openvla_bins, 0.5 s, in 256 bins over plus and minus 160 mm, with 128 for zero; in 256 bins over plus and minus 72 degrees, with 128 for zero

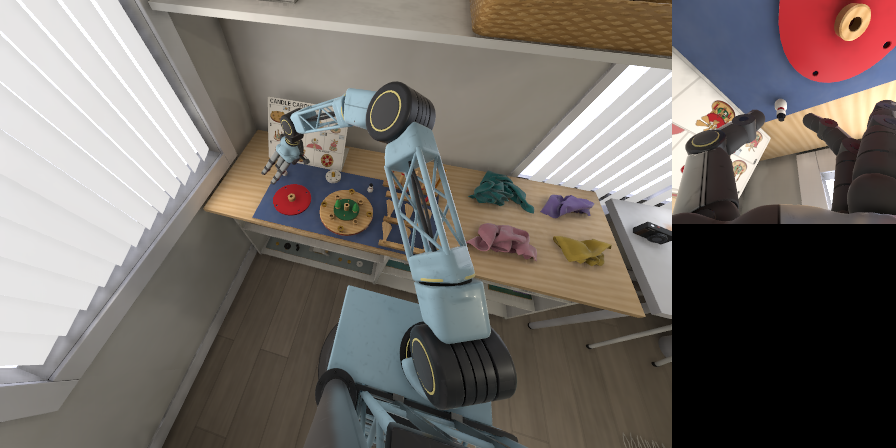R -229 -283 1075, -29 32 90, -67 61 -43, 52, tips 0 -38 176, 30 118 163, 0 37 178, -30 119 162. Base. Camera 899, 0 -51 -86

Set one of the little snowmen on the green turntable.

103 116 154 127 129 131 87 128 128 128 128 131 126 128 128 128 128 128 128 128 128 128
